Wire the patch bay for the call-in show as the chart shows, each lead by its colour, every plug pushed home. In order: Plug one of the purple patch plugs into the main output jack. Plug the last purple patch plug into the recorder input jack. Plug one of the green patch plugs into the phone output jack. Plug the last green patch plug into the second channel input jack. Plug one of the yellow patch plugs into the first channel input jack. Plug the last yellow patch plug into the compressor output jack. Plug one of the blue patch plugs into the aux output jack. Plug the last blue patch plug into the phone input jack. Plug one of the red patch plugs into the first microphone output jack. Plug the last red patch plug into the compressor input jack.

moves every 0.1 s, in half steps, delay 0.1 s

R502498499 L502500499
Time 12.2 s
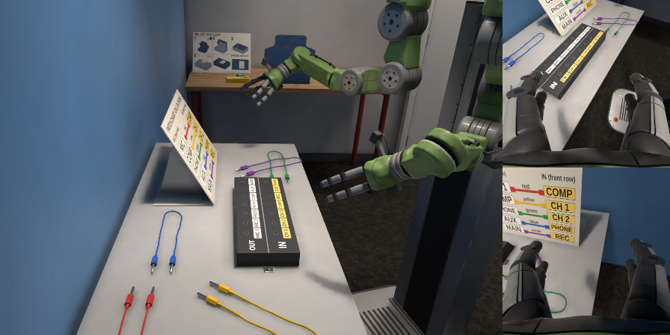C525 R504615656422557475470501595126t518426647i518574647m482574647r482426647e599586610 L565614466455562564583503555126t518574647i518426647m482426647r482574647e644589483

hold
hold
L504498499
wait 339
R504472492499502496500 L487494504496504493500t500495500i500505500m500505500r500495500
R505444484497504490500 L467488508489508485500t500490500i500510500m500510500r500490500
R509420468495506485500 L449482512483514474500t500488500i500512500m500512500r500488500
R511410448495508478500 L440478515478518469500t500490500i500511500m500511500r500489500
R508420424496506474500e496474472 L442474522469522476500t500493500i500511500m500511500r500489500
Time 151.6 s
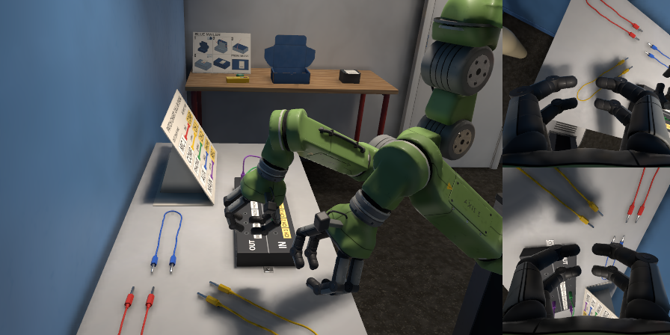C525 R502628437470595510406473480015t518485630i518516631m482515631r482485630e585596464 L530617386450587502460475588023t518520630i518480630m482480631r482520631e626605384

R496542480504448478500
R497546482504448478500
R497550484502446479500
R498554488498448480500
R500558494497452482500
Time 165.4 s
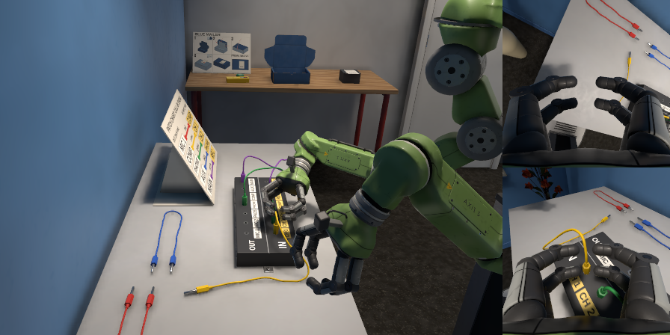C525 R523644479459544420411499545016t518484631i518516630m482518630r482484630e613611487 L530617386451587502460475588023t518520630i518480630m482480631r482520631e626605384

R506492506m500498500
hold
hold
R496476493
R487450485
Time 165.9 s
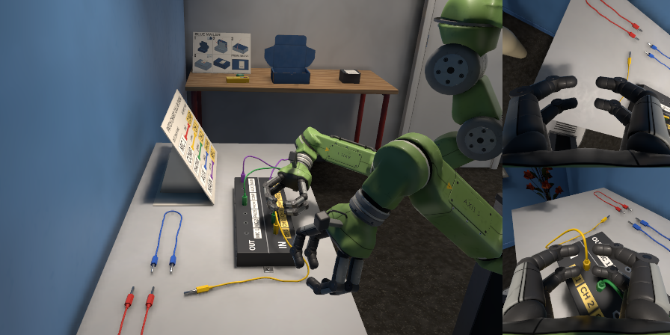C525 R525642481460544420411499545016t518484631i518516630m482516630r482484630e613610487 L530617386450587502460475588023t518520630i518480630m482480631r482520631e626605384

R477426474
R466414465
R453414458
R440424454
R426446450
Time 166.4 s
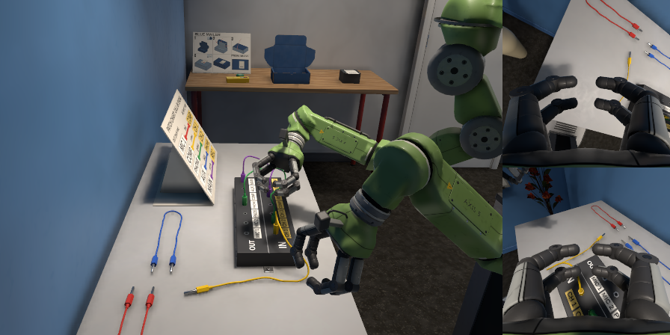C525 R515622473460544420410499544016t518484631i518516630m482516630r482484630e609606488 L530617386450587502460475588023t518520630i518480630m482480631r482520631e626605384

R417466448501500504500
R424484450512494511500
R438494454525486519500
R453500458535480525500
R467502460540476527500
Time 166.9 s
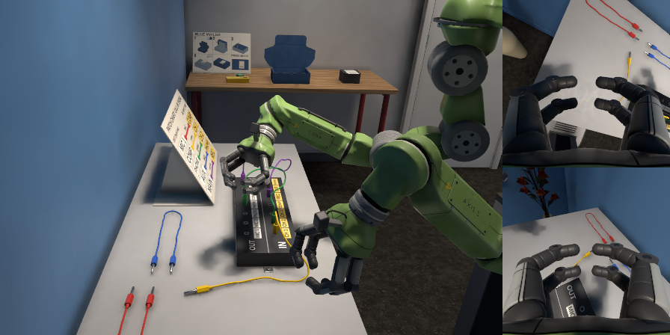C525 R496616460462550422408486536016t518484631i518516630m482516630r482484630e594603490 L530617386451587502460475588023t518520630i518480630m482480631r482520631e626605384

R475504462541472529500
R480504462540470527500
R484504463539470525500
R489504464539468524500
R493504464539464524500
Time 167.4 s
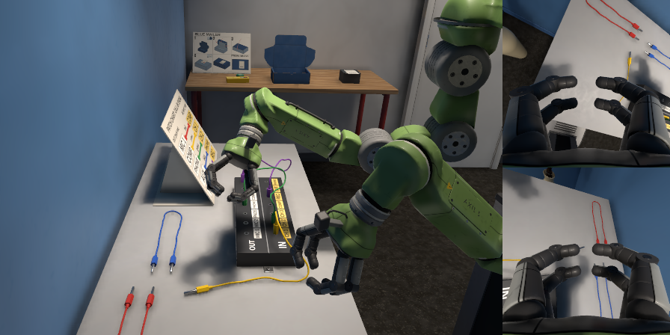C525 R490618450467568434410457501016t518484631i518516630m482516630r482484630e584600486 L530617386450587502460475588023t518520630i518480630m482480631r482520631e626605384

R497504463538462522500
R503508463538462520500
R506512467537460518500
R506518471534458515500
R503524476533458513500
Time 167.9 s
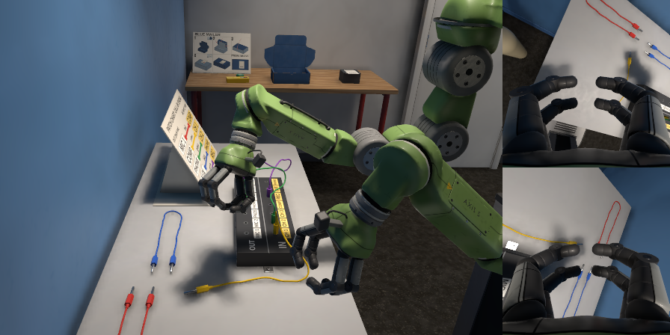C525 R489621441474582449427449454016t518484631i518516630m482516630r482484630e578598480 L530617386450587502460475588023t518520630i518480630m482480631r482520631e626605384

R502530480533458513500
R503534484533456511500e480506475 Le498498501
R503536491532454509500
R502536493530452508500
R501536496529452506500
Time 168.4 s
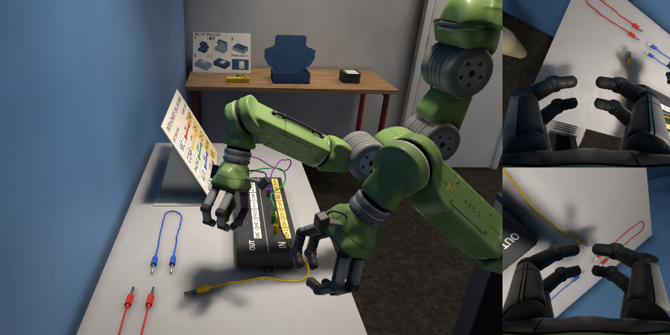C525 R490630438483593467459463416016t518484631i518516630m482516630r482484630e572598473 L530617386450587502460475588023t518520630i518480630m482480631r482520631e626605384

R501538496528452504500
R499538498528452502500
R499540498527450500500
R497542499527450498500
R498544501524450497500
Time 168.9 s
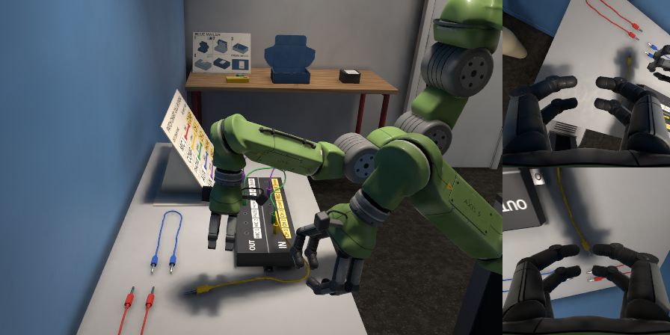C525 R489641437493599486503486401016t518484631i518516630m482516630r482484630e567597468 L530617386450587502460475588023t518520630i518480630m482480631r482520631e626605384

R496546501522454495500
R496546501517462495500
R497542499511476496500
R497536499
R499520498
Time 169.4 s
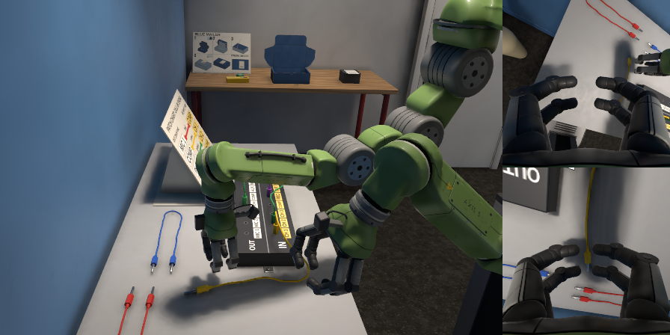C525 R488654438500600501535500406016t518484631i518516630m482516630r482484630e561596462 L530617386450587502460475588023t518520630i518480630m482480631r482520631e626605384

hold
hold
hold
R503520501
R502540499498498501500
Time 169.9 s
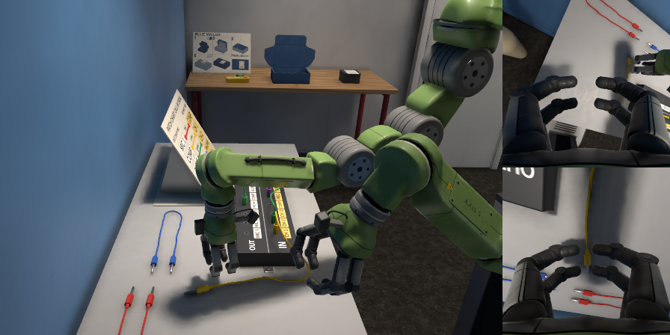C525 R488656437500600500534501406016t518484631i518516630m482516630r482484630e561597462 L530617386450587502460475588023t518520630i518480630m482480631r482520631e626605384

R504552501500496500500
R504554501500496500500
R504546501
R503530501
R502518499
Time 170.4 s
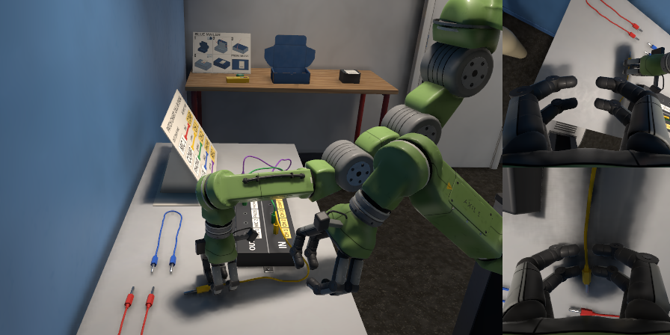C525 R488669437500600500537500407016t518484631i518516630m482516630r482484630e561600462 L530617386450587502460475588023t518520630i518480630m482480631r482520631e626605384

R500508500
R502502499
hold
R503498501
hold
hold
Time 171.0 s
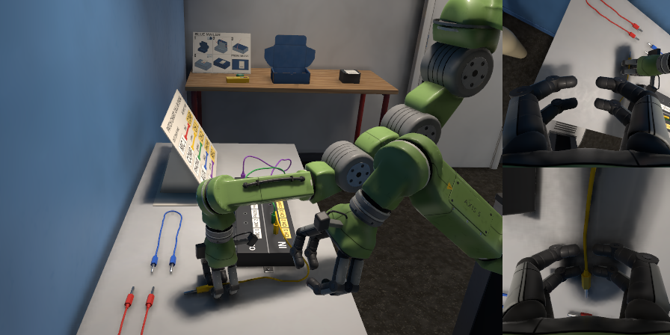C525 R488671437500600500537500407016t518484631i518516630m482516630r482484630e561600462 L530617386450587502460475588023t518520630i518480630m482480631r482520631e626605384

hold
Rt500505500i500496500m500495500r500505500
hold
Ri500496500m500495500r500505500
Rt500503500i500496500m500495500r500505500
Rt500503500i500496500m500495500r500505500
Rt500503500i500496501m500498500r500501500
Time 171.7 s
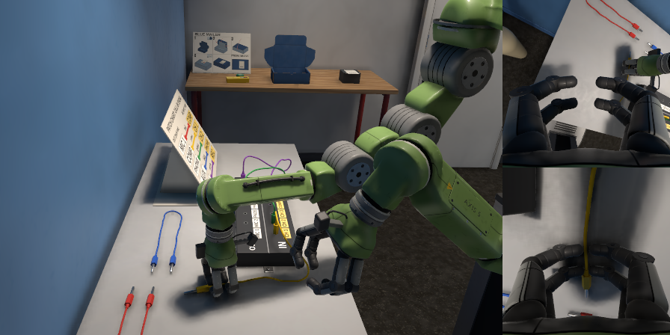C525 R488671437500600500537500407006t518489631i518512630m482510631r482489631e561600462 L530617386450587502460475588023t518520630i518480630m482480631r482520631e626605384

Rt500504500i500496501m500501500
Rt500504500i500495500r500499499
Rt500505499i500494499m500500499
Rt500506499i500494499
Rt500504497i500493496m500494497r500506497
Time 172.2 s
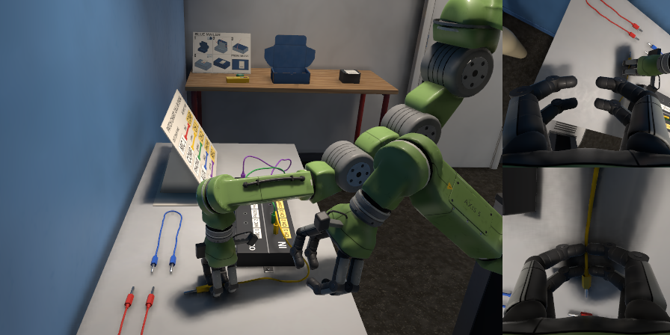C525 R488670437500600500537500407000t518492632i518508632m482510631r482489631e561600462 L530617386450587502460475588023t518520630i518480630m482480631r482520631e626605384

Rt500508493i500487491m500488493r500512493
Rt500512490i500482487m500484490r500517490
Rm500485491r500515491
R503496501t500508495i500488493m500490495r500511495
R503488501t500505497i500492496m500494498r500507498
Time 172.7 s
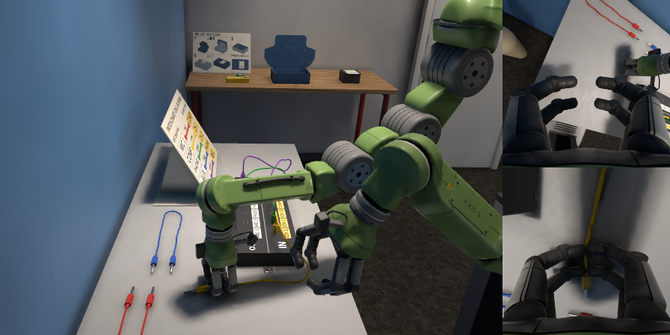C525 R488671437500600500537500407000t518493631i518507631m482508629r482491629e561600462 L530617386450587502460475588023t518520630i518480630m482480631r482520631e626605384

R503476501m500494497r500507497
R502464499
R503456501m500493496
R503452501
R501462502t500507495i500490494m500492495r500509495
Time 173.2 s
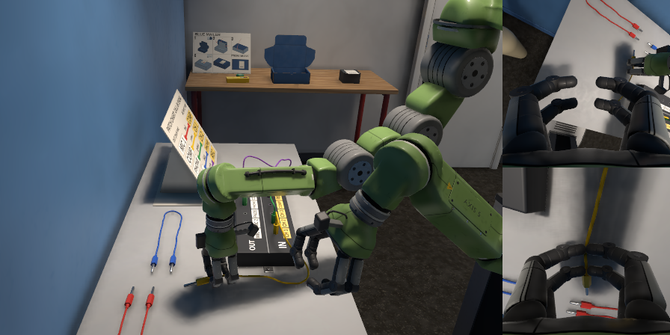C525 R488664437500600500537500407000t518493632i518507631m482508631r482491631e562599462 L530617386450587502460475588023t518520630i518480630m482480631r482520631e626605384

Rt500508495i500488493m500490494r500510494
Rt500507495i500490494m500492495r500509495
Rt500506496i500491495m500493496r500507496
R503498501
hold
R505484503497506503500
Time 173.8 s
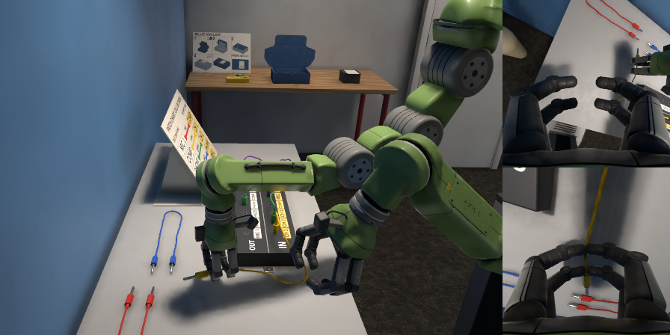C525 R488659437500600500537500407000t518493631i518507631m482508631r482491631e561598462 L530617386451587502460475588023t518520630i518480630m482480631r482520631e626605384

R504462507494516506500
R505438511488530510500
R507422515483542512500t500507495i500490494m500492495r500509495
R508416520479548513500t500508495i500488493m500490494r500510494e529510527 Le498498501
R507418523477550513500t500509494i500487492m500489493r500512493
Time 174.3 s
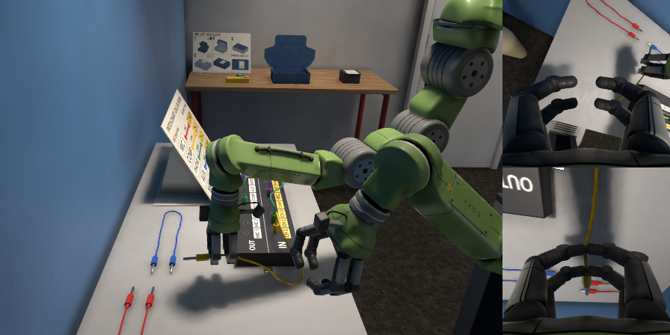C525 R489650438494600494522496402000t518493631i518507631m482508631r482491631e566599466 L530617386451587502460475588023t518520630i518480630m482480631r482520631e626605384

R506428527474550510500t500510493i500485491m500487492r500513492
R508434531471550509500i500484490m500486491r500514491
R507442537471548507500t500511492i500483489m500485490r500515490
R507446542470548505500
R507452544468548504500
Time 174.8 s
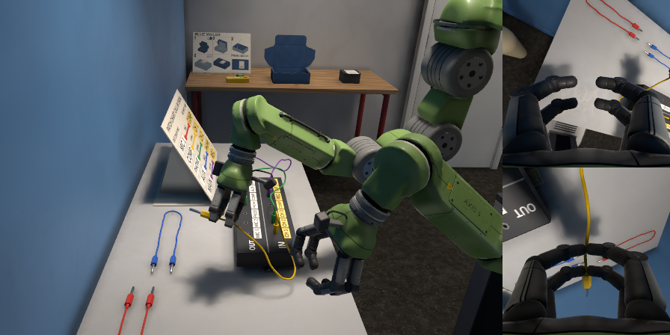C525 R490629446475594477475471408000t518493631i518507631m482508630r482492630e575601474 L530617386451587502460475588023t518520630i518480630m482480631r482520631e626604384

R509460548465546502500t501510493i500485490m500487491r500514491
R508466552465544502500t501511492i500484489m500485490r500515490
R507470556465542501500t500510493i500485490m500487491r500514491
R507476556462542499500t500507496i500489494m500491495r500509495
R508482558460540498500t500506496i500491495m500492496r500508496
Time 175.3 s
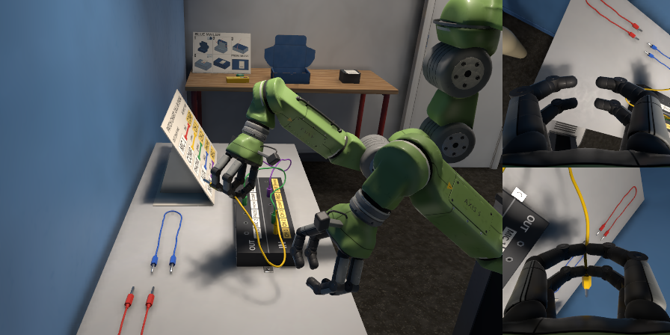C525 R491618459460584463443445439000t518494631i518507631m482508630r482492630e584603482 L530617386450587502460475588023t518520630i518480630m482480631r482520631e626604384

R508486560459538496500
R508488560456538495500t500506496m500493496r500507496
R509492562456536495500m500492495r500508495
R508492565456534495500t500507495i500489493m500491494r500510494
R508492567454532493500t500508494i500487492m500489493r500511493
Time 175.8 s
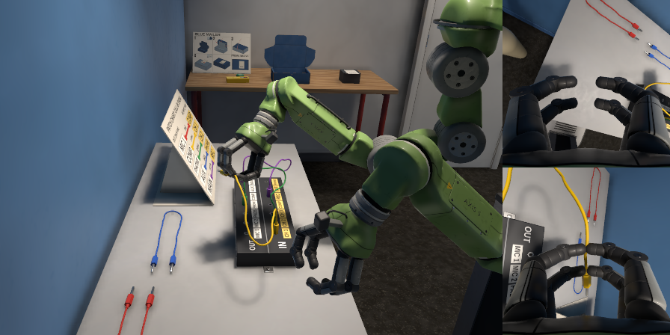C525 R492614474447568450426433487000t518493631i518507632m482508631r482491631e593606489 L530617386450587502460475588023t518520630i518480630m482480631r482520631e626604384

R508494567453532491500t500509494i500486491m500488492r500513492
R509494568453530490500t500510493i500485490m500486491r500514491
R510494572451526490500t500511492i500483488m500485490r500515490
R509494575450524488500
R510494579450522488500
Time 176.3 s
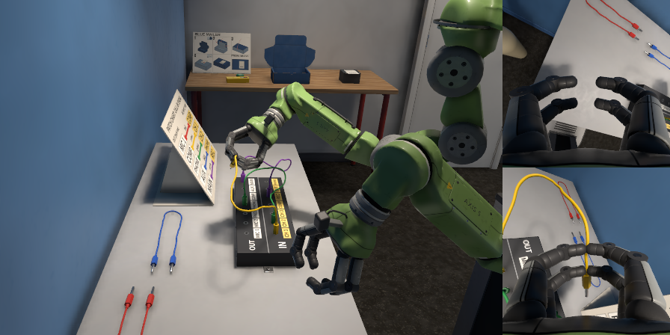C525 R494612492436549440424445536000t518494631i518507631m482508630r482492630e597607494 L530617386450587502460475588023t518520630i518480630m482480631r482520631e626604384

R511496582448520487500
R514502586448518487500
R512518586448516487500
R512542584447514485500
R511562568456510486500
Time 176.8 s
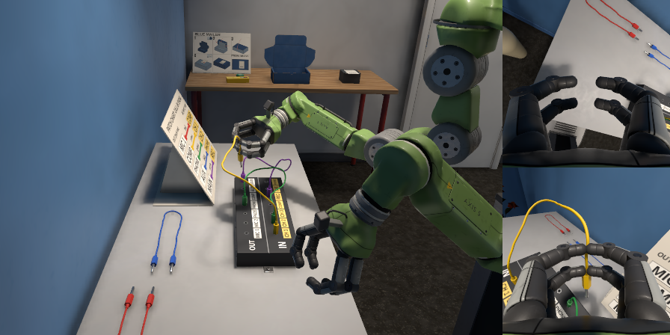C525 R496613515430527434429480567000t518494631i518507631m482508630r482492630e596606504 L530617386450587502460475588023t518520630i518480630m482480631r482520631e626604384

R509576541474506491500
R503572518489504497500
R503554503
R503532497
Rt500509494i500485491m500487492r500513492
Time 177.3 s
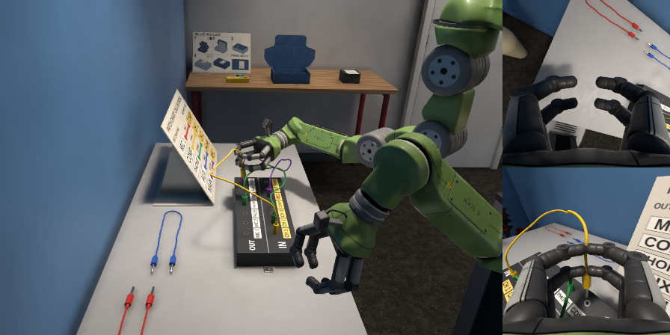C525 R497629525428515432432501573000t518494631i518507631m482508630r482492630e594608511 L530617386450587502460475588023t518520630i518480630m482480631r482520631e626604384

Rt500506496i500490494m500492495r500509495
Rt500505497i500491495m500493496r500507496
hold
hold
hold
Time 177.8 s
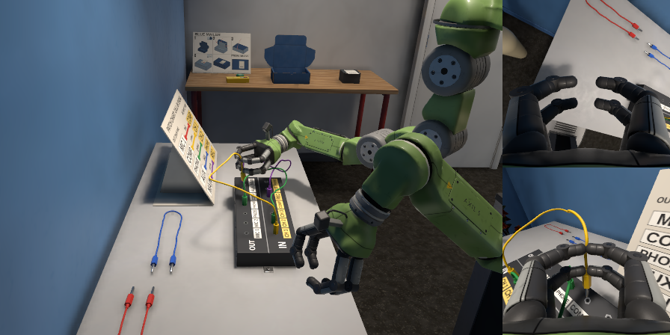C525 R498631525428516433432501573000t518493631i518507632m482508631r482491631e594608511 L530617386450587502460475588023t518520630i518480630m482480631r482520631e626604384

R499510498
R497524497
R497526497
R499522498
R503520497
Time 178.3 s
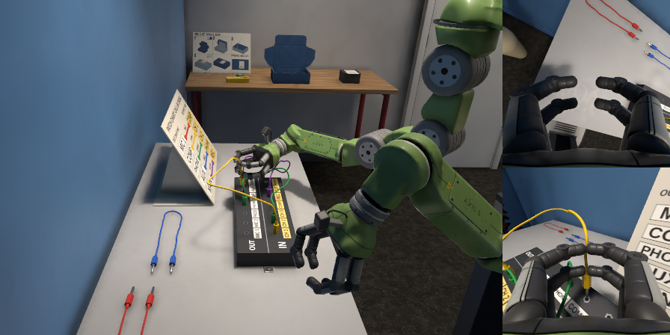C525 R497635525428516433432501573000t518493631i518507632m482508631r482491631e593609511 L530617386450587502460475588023t518520630i518480630m482480631r482520631e626604384

R503516497
R504514501
R507514502
R506510500
hold
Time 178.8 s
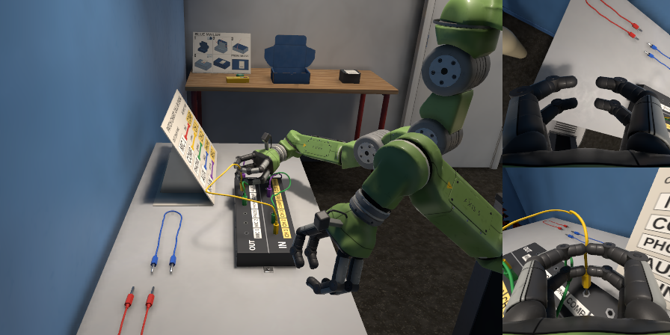C525 R497640525428516433432501573000t518493631i518507632m482508631r482491631e592610512 L530617386450587502460475588023t518520630i518480630m482480631r482520631e626604384

Rt500507496i500489494m500491495r500509495
Rt500508495i500488492m500490494r500511494
R502504499501500497500t500509493i500486490m500488492r500513492
R504510499507500489500t500510493i500484489m500486491r500514491
R506516498516500483500t500511492i500483488m500485490r500515490
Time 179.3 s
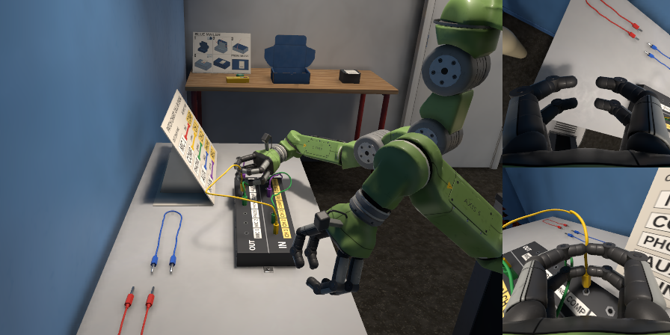C525 R498641525428518433432501573000t518494631i518507631m482508630r482491631e592610512 L530617386450587502460475588023t518520630i518480630m482480631r482520631e626604384

R506524498521500479500
R504530499520500477500
R501528497517500480500
R503530497514500483500
R503530497509500489500
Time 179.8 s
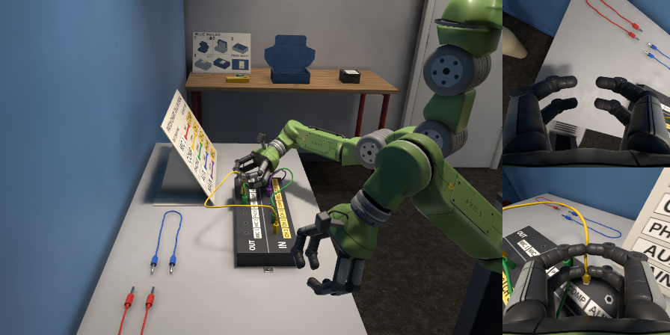C525 R498645525433540438432500574000t518494631i518507631m482508630r482491630e593608510 L530617385450587502460475588023t518520630i518480630m482480631r482520631e626604384

R502524499
Rr500516490
hold
R504510499
R504504499
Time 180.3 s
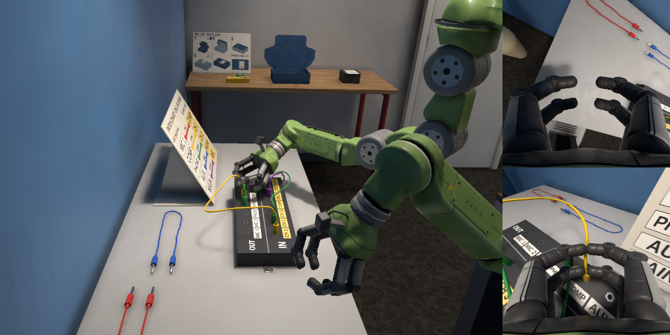C525 R498647525434543439432500574000t518494631i518507631m482508630r482491630e593609509 L530617385450587502460475588023t518520630i518480630m482480631r482520631e626604384

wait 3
Rt500510493i500484489r500516490
Rt500506495i500489492m500490493r500511493
Rt500497498i500500497m500500498r500501498
Rt500491500i500508499m500507500r500495500
Rt500491500i500509500m500508500r500493500
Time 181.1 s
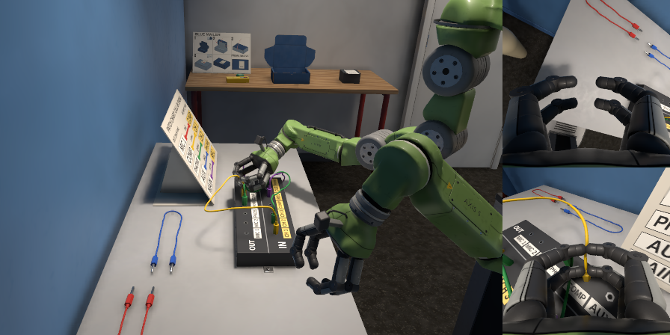C525 R498647525434543439432501574000t518493630i518507631m482509630r482491630e593609509 L530617386450587502460475588023t518520630i518480630m482480631r482520631e626604384

R502502499t500492501i500509501m500508501r500493501
Rt500497501i500504501m500504501r500494502
Ri500501500m500501500r500495501
R506498498t500501500i500499500m500499500r500495502
R511490507
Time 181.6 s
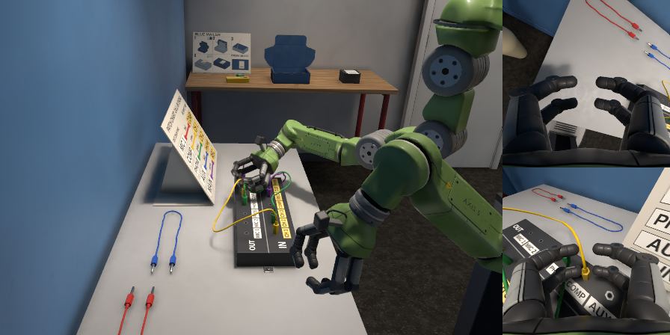C525 R498648525434544439432501574017t518483631i518516631m482517631r482484630e593609509 L530617386450587502460475588023t518520630i518480630m482480631r482520631e626604384

R519480515
R526472521
R527470521r500501500
R519480513
Rr500502500
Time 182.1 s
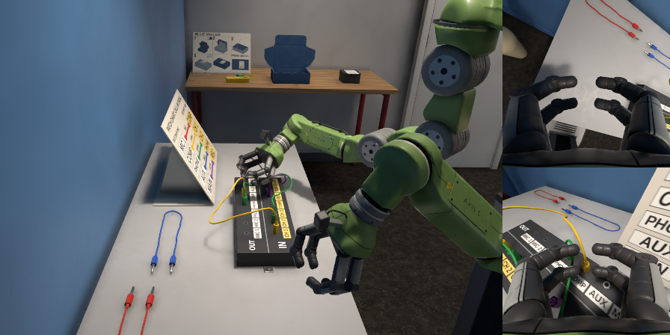C525 R503643529434544439433501574015t518484630i518515631m482516630r482482631e595607510 L530617386450587502460475588023t518520630i518480630m482480631r482520631e626604384

Rr500502499
hold
hold
Rr500501500
hold
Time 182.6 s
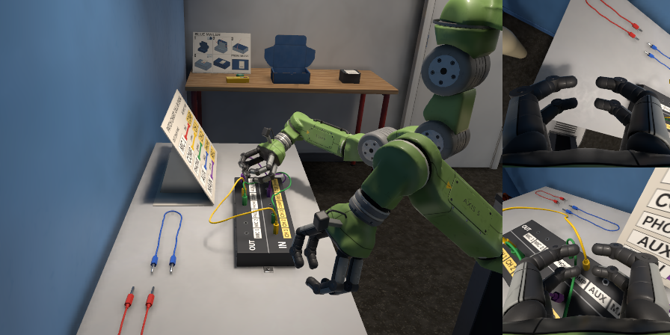C525 R503642530434544439432501574015t518484630i518515631m482516630r482484630e595607510 L530617386451587502460475588023t518520630i518480630m482480631r482520631e626604384

hold
hold
hold
R503474497503498501500 L489478499500500506500
R505454494505496503500 L475454499500500515500
R505454494521490512500 L452436500502500520500
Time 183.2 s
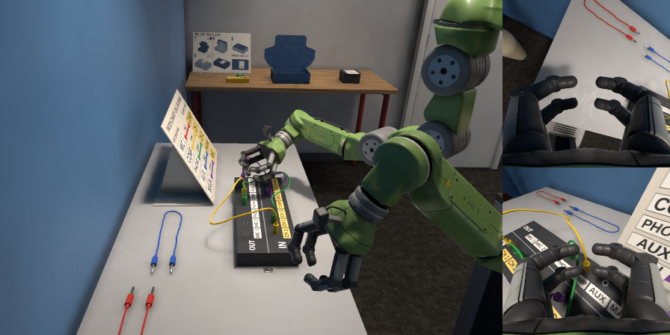C525 R503639530434544439432500573015t518484630i518515631m482516630r482485630e595607510 L528614386448585502461474588023t518520630i518480630m482480631r482520631e625604384

R506466492536484522500 L431434501501500523500
R505474490544480526500e505502490 L408450501502500512500e410488501
R505480490545476524500 L396476503501500497500e387474502
R506482492545476524500 L396494503500500485500e385460502
R508484493545476524500 L409504503498500482500e396454503
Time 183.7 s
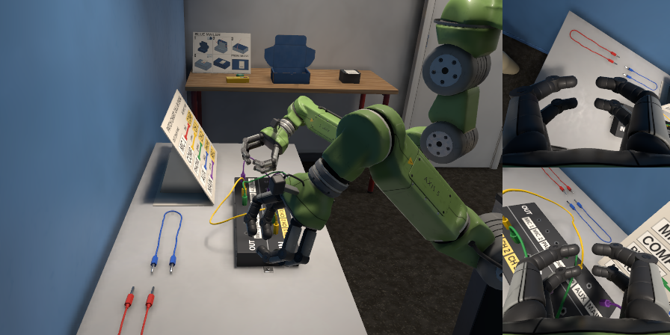C525 R505631528435552445425463555015t518484630i518515631m482516630r482485630e597606507 L506603387442581503463471588023t518520630i518480630m482480631r482520631e606600384

R508486493545474524500e503522491 L434510502500500485500e446474502
R508486493544472522500 L459512502500500494500
R509484495544472520500 L484508501
R509484495544472520500 L496498499500500500500
R509488495544472520500
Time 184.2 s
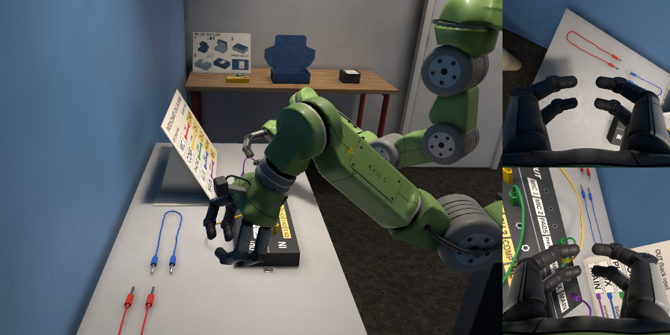C525 R506628527436560452427433514015t518484630i518515631m482516630r482485630e599609504 L493605388450587502460475588023t518520630i518480630m482480631r482520631e589592384

R507490496544470520500
R506490498545470517500
R506490500545470515500
R506490500543468516500 L504500499
R506490500542468514500
